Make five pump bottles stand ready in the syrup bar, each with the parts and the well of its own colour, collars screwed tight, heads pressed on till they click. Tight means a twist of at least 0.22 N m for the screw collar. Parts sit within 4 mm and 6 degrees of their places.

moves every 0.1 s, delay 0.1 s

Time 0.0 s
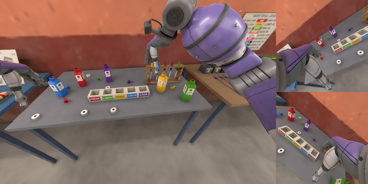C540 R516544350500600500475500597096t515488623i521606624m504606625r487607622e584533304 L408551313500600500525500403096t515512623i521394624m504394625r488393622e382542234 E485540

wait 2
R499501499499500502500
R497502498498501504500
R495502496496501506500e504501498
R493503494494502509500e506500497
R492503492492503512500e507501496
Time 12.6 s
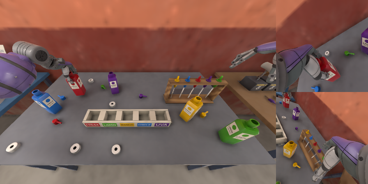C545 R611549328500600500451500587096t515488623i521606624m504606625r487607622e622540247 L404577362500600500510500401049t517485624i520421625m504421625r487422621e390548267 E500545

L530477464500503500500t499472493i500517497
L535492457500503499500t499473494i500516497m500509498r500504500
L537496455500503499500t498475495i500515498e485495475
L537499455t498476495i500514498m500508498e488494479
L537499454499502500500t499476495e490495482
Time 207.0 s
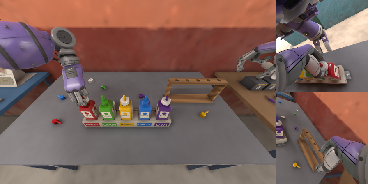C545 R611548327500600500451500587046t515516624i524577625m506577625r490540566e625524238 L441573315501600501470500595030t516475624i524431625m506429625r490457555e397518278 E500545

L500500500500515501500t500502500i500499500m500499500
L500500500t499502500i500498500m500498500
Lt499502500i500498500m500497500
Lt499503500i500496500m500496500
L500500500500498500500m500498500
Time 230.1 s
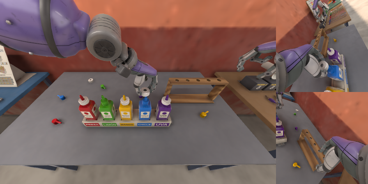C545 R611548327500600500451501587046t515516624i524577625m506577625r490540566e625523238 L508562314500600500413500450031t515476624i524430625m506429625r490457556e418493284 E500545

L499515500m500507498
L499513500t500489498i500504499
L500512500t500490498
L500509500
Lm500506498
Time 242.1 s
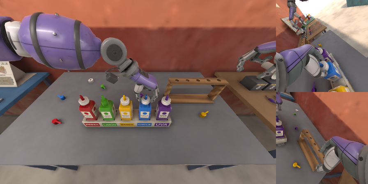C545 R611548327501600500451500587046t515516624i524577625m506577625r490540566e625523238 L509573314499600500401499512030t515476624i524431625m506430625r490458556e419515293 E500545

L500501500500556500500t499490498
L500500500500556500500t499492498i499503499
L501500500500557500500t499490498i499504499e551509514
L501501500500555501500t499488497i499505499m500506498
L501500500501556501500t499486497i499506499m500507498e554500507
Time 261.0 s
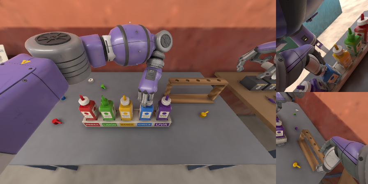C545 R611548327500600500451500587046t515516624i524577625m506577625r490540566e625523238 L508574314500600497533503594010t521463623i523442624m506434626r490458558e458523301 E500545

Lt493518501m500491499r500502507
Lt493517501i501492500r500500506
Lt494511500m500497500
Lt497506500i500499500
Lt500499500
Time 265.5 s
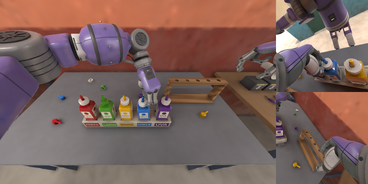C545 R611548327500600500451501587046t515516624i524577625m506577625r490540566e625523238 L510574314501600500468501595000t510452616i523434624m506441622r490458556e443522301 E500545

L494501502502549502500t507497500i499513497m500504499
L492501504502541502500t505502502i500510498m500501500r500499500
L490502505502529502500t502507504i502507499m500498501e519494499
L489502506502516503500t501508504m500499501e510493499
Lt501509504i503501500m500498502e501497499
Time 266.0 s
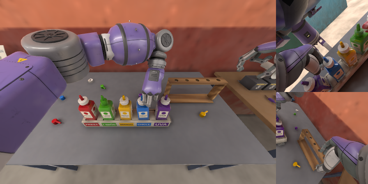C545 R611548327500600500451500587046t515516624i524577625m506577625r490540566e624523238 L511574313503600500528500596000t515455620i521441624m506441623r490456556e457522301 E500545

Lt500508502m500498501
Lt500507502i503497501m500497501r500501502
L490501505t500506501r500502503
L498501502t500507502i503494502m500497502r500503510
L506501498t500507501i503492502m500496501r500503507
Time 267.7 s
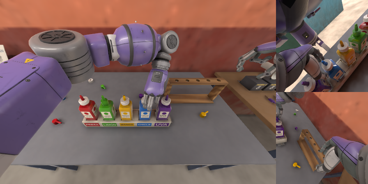C545 R611548327500600500451500587046t515516624i524577625m506577625r490540566e625523238 L512575313500600501530499595048t515485624i524421625m506422625r490460566e460522301 E500545

L493500503
hold
hold
L500500501500494500500t500499500e497497500
L500500501500486500500t500494499i499502500m500503499r500500499
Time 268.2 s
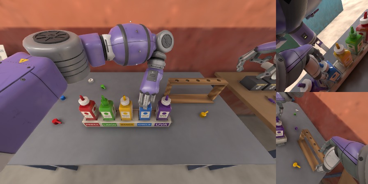C545 R611548327500600500451500587046t515516624i524577625m506577625r490540566e625523238 L509575314500600501530499595048t515485624i524421625m506422625r490460566e458522301 E500545

L499500500500476500500t500499500m500501500r500500501
L500500499500471500500t500496500m500502500r500500499
L500500500500474500500t500502500m500500501r500500501e478499499
L500500500499480499500
L500500500499489499500t500502500
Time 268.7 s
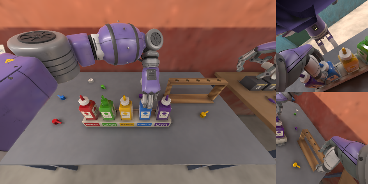C545 R611548327500600500451500587046t515516624i524577625m506577625r490540566e625523238 L509575314499600501491499600043t515481624i523423625m506424625r490460566e450522301 E500545

hold
L500500500500500500500m500500499
Lt500497500i500502500m500504499
Lt500492500i500508500m500509499
Lt500488500i500512500m500512500
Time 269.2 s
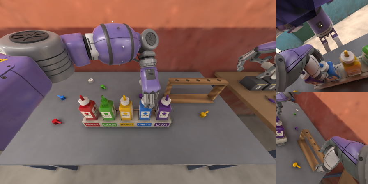C545 R611548327500600500451500587046t515516624i524577625m506577625r490540566e625523238 L509575314500600500482500598044t515483624i523424625m506424625r490460567e447522301 E500545

Lt500489500i500512500m500511500
Lt500495499i500500499m500501499r500500499
Lt502480494i499505497m500507496r500500497
Lt503466487i498512495m499513493
Lt503465486i498516495m499517493r500500497
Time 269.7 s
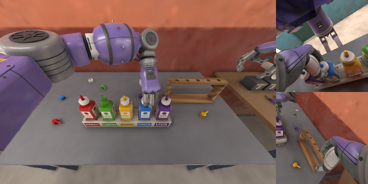C545 R611548327500600500451500587046t515516624i524577625m506577625r490540566e625523238 L509575314500600500482500598030t516476624i523431625m506430625r490460565e447522301 E500545

L500499500500501500500t503468488i498517495m499518493r500500497
L500499500500504500500t501476493i499513497m500515495r500500497
L501499500500507500500r500500497
L501499500500509500500r500499497
L500499500500510500500t501471490i498514496m500515494
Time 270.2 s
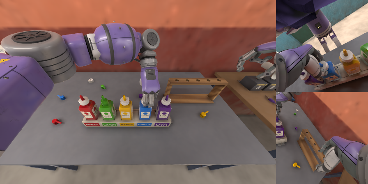C545 R611548327500600500451501587046t515516624i524577625m506577625r490540566e625523238 L509575314500600500489500599029t517476624i524431625m505431625r490460560e450522301 E500545

L500500499500509500500t501467487i498516495m500517493r500499497
L500500499500507500500t500464486i498518495m500518493
L500499500500505500500r500499498
hold
Lt497464485r500498499
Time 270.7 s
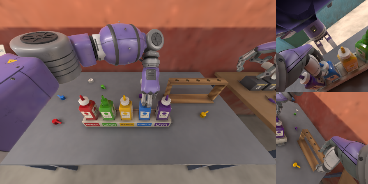C545 R611548327500600500451501587046t515516624i524577625m506577625r490540566e625523238 L509575314500600500501500600029t519476624i523431625m506432625r490458557e452522301 E500545

hold
hold
L500500499500502500500
L500500499500504500500e504496500
L500500500500504500500t495465485
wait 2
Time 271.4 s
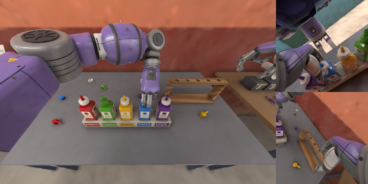C545 R611548327500600500451500587046t515516624i524577625m506577625r490540566e625523238 L509575314500600500504500600029t519475624i523431625m505432625r490456555e453522301 E500545

hold
Lt496481495i499509498m500509497
Lt500500501i500501500m500501500
Lt500501500i500499500m500499500
L500500500t500501500i500498500m500498500
L500500500t499501499i500498500m500498500
Lt499502500i500497500m500497500
Lt497504500i500496500m501496500r500502504
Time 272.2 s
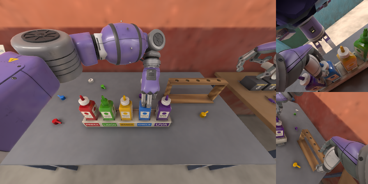C545 R611548327500600500451500587046t515516624i524577625m506577625r490540566e625523238 L509575314500600500505500600035t520479624i523428626m505429625r490456555e453522301 E500545

Lt496503500i500499500m501497500r500503506
L500492500t497504500i500497500m501495500r500503507
L500479500t498503500r500501505
L500466500r500500504
L500459500t499501500r500500503e502478497
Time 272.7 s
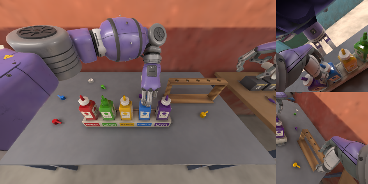C545 R611548327500600500451500587046t515516624i524577625m506577625r490540566e625523238 L509567314500600500505500600045t516484624i523423626m506423625r490460564e453518301 E500545

L500462500t499500500e503478496
L500470500
L500482500
L500493500
hold
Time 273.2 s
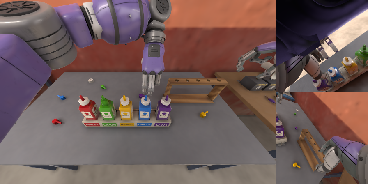C545 R611548327500600500451500587046t515516624i524577625m506577625r490540566e625523238 L509554314500600500505500600046t515484624i523423626m506423625r490460566e454511300 E500545

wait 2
B501502500
B503507500
B506512500
B508518500
B510522500
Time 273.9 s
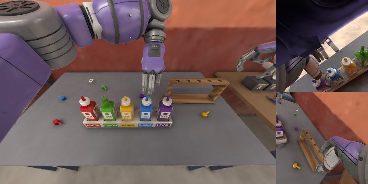C545 R611548327500600500451500587046t515516624i524577625m506577625r490540566e624523239 L509554314500600500505500600046t515484624i523423626m506423625r490460566e453511300 E500545

B512526500
B513529501
B514533501
B516535501
B517538500
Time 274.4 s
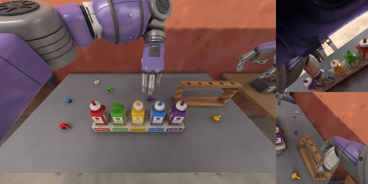C545 R611548327500600500451500587046t515516624i524577625m506577625r490540566e625523238 L509554314500600500505500600046t515484624i523423626m506423625r490460566e454511300 E500545

B517538500
B517538500
B518538501
B517537501
B517537501
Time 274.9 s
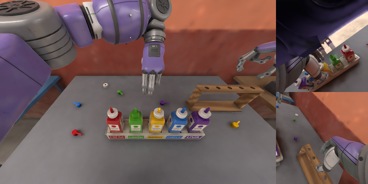C545 R611548327500600500451500587046t515516624i524577625m506577625r490540566e625523238 L509554314500600500505500600046t515484624i523423626m506423625r490460566e454511300 E500545

B515533500
B514531500
B512527500
B510523500
B508519500
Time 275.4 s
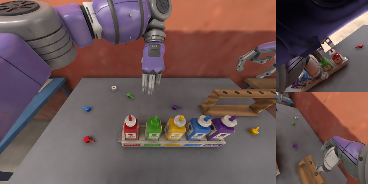C545 R611548327501600500451501587046t515516624i524577625m506577625r490540566e625523238 L509554314500600500505500600046t515484624i523423626m506423625r490460566e454511300 E500545

B507514501
B504509501
hold
hold
hold
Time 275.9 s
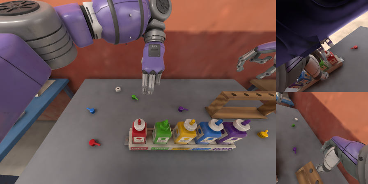C545 R611548327501600500451501587046t515516624i524577625m506577625r490540566e625523238 L509554314500600500505500600046t515484624i523423626m506423625r490460566e454511299 E500545

hold
hold
hold
hold
hold
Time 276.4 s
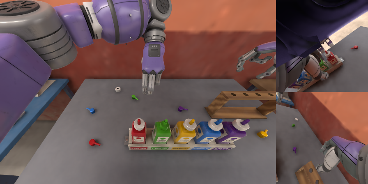C545 R611548327500600500451500587046t515516624i524577625m506577625r490540566e625523238 L509554314500600500505500600046t515484624i523423626m506423625r490460566e454511300 E500545

L499498502500495500500
L497496504500489500500
L495499506500484500500
L494504508500481500500
L493508510499480500500
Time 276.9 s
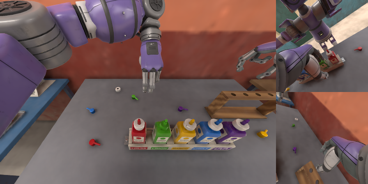C545 R611548327500600500451500587046t515516624i524577625m506577625r490540566e625523238 L508554316500600500488500599046t515484624i523423626m506423625r490460566e451511300 E500545

L492509511500480499500e482502499
L491510512500480499500
L491509512500480500500
L491510512500480500500
L491510512500480500500
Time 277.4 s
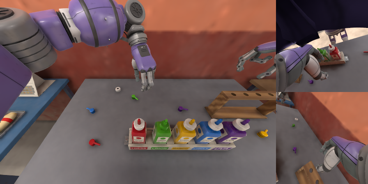C545 R611548327500600500451500587046t515516624i524577625m506577625r490540566e625523238 L504558322500600500453500588046t515484624i523423626m506423625r490460566e441513299 E500545

L491510512500479500500e478502495
L491509511500480500500e479500494
L491509512500480500500
L491510512500480500500
L491510512500480500500
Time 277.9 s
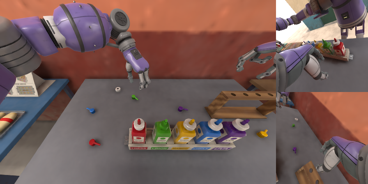C545 R611548327500600500451500587046t515516624i524577625m506577625r490540566e625523238 L498564329499600499422500563046t515484624i523423626m506423625r490460566e429516297 E500545

L491509512501479499500
L491509512501479499500e482500494
L491509511500480500500e484498493
L492509512500480500500
L492509512500480500500
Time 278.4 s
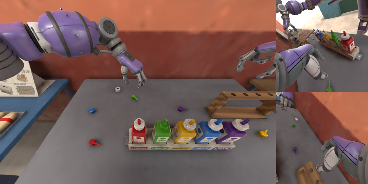C545 R611548328500600500451500587046t515516624i524577625m506577625r490540566e625523238 L494569335500600500405500530046t515484624i523423626m506423625r490460566e421517294 E500545

L491511511500480500500
L491510512501480500500
L491509512501480500500e489496494
L492509511500480500500e490495494
L491509512500480499500e490496494
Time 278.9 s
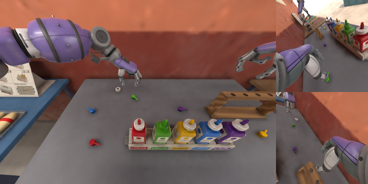C545 R611548327500600500451500587046t515516624i524577625m506577625r490540566e625523238 L490574340499600500400499498046t515484624i523423626m506423625r490460566e415517292 E500545

L491510512500481499500e493497495
L487513518501480500500
L482520524500481500500
L477526532500482500500
L473530536500483500500
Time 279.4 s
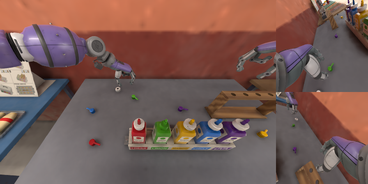C545 R611548327500600500451500587046t515516624i524577625m506577625r490540566e625523238 L483581350500600499407500463046t515484624i523423626m506423625r490460566e412516290 E500545

L472531539501483500500e508516507
L471532540501483501500
L473530537501484501500
L475528534501486500500
L481521527501489500500
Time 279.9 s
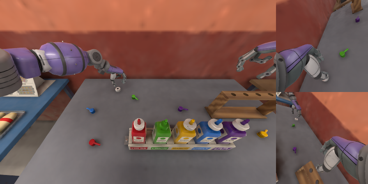C545 R611548327501600500451500587046t515516624i524577625m506577625r490540566e625523238 L468597370500600499422500437046t515484624i523423626m506423625r490460566e417526293 E500545

L488514517501492500500
L495507508
L498502503
L500500501500500501500
hold
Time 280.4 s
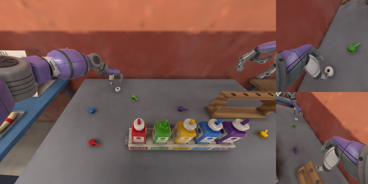C545 R611548327500600500451500587046t515516624i524577625m506577625r490540566e625523238 L464602376500600500429500430046t515484624i523423626m506423625r490460566e421532295 E500545

hold
L499512500
L498524499
L499530499
L499526500t500497500i500503500m500503500e507516501
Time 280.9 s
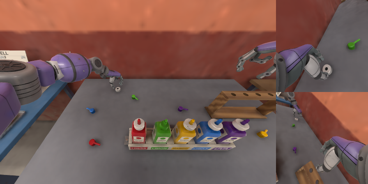C545 R611548327500600500451501587046t515516624i524577625m506577625r490540566e625523238 L463610376500600500429500430046t515484624i523423626m506423625r490460566e422537295 E500545

L500520500t500495500i500505500m500505500e507511501
L500513500t500495500i500505500m500505500
Lt500495500i500506500m500505500
Lt500496500m500505500
L500500500t499500500i500501500m500501500
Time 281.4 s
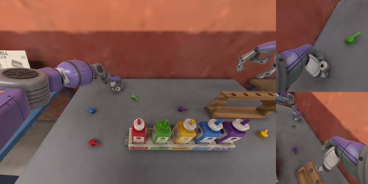C545 R611548327500600500451500587046t515516624i524577625m506577625r490540566e625523238 L463616376500600500429500430034t515479625i523430626m506429626r490460566e424541296 E500545

Lt500493499i500503499m500502499r500500499
L500498500t501486497i500506498m500505498r500500497
L500485500500497500500t502482496i499508498m500507497
L502472498500494500500t501484496r500500497
L509466487500491500500t501483496i499510498m500509497r500500497
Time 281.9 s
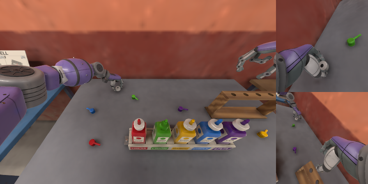C545 R611548327500600500451501587046t515516624i524577625m506577625r490540566e625523238 L463612376500600500431500428031t515476624i524431625m506430625r490460563e423539295 E500545

L516469474500489500500
L520475467500488500500r500500497
L520482466500489499500t501484496i499508498m499508498
L520485467499490499500t501486496m499507498r500499497e512451494
L519486467498490500500t501487497i499507499e505466492
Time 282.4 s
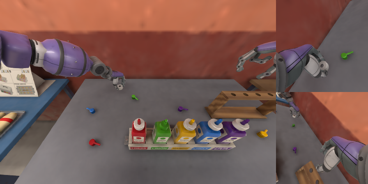C545 R611548327500600500451500587046t515516624i524577625m506577625r490540566e625523238 L472599363500600501445501417030t515476624i524431625m506431625r490460559e420513293 E500545

L519486466498490500500m500506498r500499498e493486492
L520485466499490500500r500499499e483501492
L523483462500488500500r500499499e481508493
L527479458500487500500t501488498m500506499r500499499e485512496
L528478456500486500500i498506498m500505499r500499499e496506500
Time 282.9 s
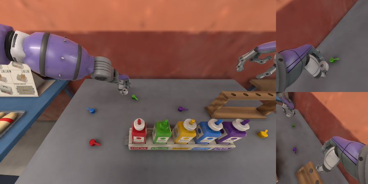C545 R611548327500600500451500587046t515516624i524577625m506577625r490540566e625523238 L483590344500600500462500407030t515477624i524431626m506431625r490458556e416506289 E500545

L527479456500487500500t501489498e509493503
L528479455500487500500t501490498i499505499m500504499e521485506
L527479456499487500500e528482507
L528479454499486500500e535480508
L528479454499486500500e541479507
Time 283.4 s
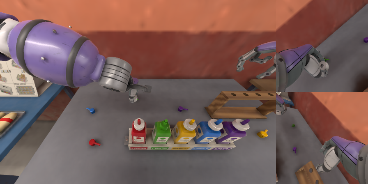C545 R611548327500600500451501587046t515516624i524577625m506577625r490540566e625523238 L498578318501600501488501401031t515477624i524431626m506430626r490457556e424501291 E500545

L528480454499486501500t501491498e547477505
L527480455499487501500e549478502
L528479454499487501500t501492499i499505499e552479499
L528480455498487500500t501491499e552481495
L526482458498487500500t501491498e549483492
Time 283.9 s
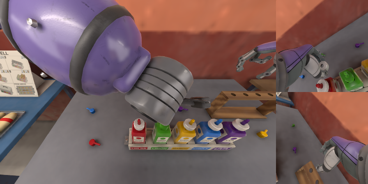C545 R611548327500600500451501587046t515516624i524577625m506577625r490540566e625523238 L512567295501600501512501401031t516477625i524431626m506431626r490457556e449490292 E500545

L522485464499489501500e543486490
L517489473499492501500t500492498m500503499e532493493
L510493483499495501500r500500501e518501499
L505496492t500490498i499506498m500504498
Lt501488498m500505498
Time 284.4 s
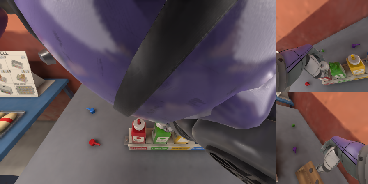C545 R611548327500600500451500587046t515516624i524577625m506577625r490540566e625523238 L519561283500600501525501403031t516477624i523431626m506431625r490457556e463487289 E500545

L500501500499500500500
Lt501485497i499507499m500506499r500500499
L503501504t501484496i499508498m500507498e501506503
L512503512e505517509
L517507516t500487497i499508498m500506498e508520510
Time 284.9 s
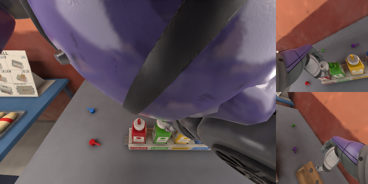C545 R611548327500600500451500587046t515516624i524577625m506577625r490540566e625523238 L521561284500600500525500403030t516476624i523431625m506431625r490457556e464490291 E500545

L512512511t500488497i499507498
L504514503
L500515499e503512506
L499513499t501486497e502516507
L499513500t501485497i499507499e501516507
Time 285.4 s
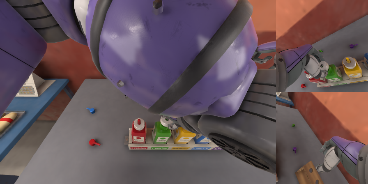C545 R611548327500600500451500587046t515516624i524577625m506577625r490540566e625523238 L524568287500600500525500403031t515477624i523431625m506431625r490457555e467496293 E500545

L500510500e501512505
Lm500507498e501508503
Lt501486497i499508498m500506498
L500500500t500488497
Li499507498
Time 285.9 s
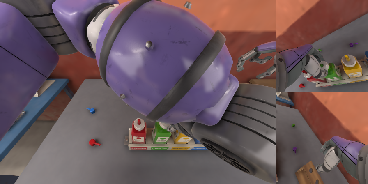C545 R611548327500600500451500587046t515516624i524577625m506577625r490540566e625523238 L524571287500600500525500403031t516477624i523431625m506431625r490457555e467501295 E500545

L500502500500502500500t500489498m500505499
L500504500500508500500t501488498e495510504
L500506500500512499500t501487497m500506498e488516508
L500504501500513499500
L500501501500520500500m500505498
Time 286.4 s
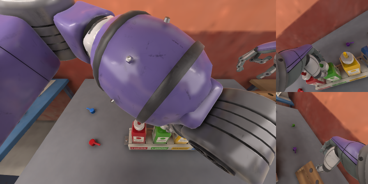C545 R611548327500600500451500587046t515516624i524577625m506577625r490540566e625523238 L524573287500600500513500401031t516477624i523432625m506431625r490457555e465505297 E500545

L500501500500536500500t500486497
L500501499500549500500t500485497i499507499m500506499e450502503
L499501499500555500500i499508498m500506498
L499501500500556500500e441508496
L499501500499553500500t500486497
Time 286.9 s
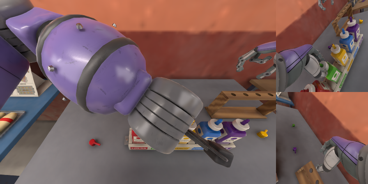C545 R611548327500600500451500587046t515516624i524577625m506577625r490540566e625523238 L525573287500600500434500425030t516476624i523431625m506431625r490457555e440507298 E500545

L499501500499551500500
L499501500499546500500
L499501500499543499500
L500501500499541499500
L500501501499540499500e499528505
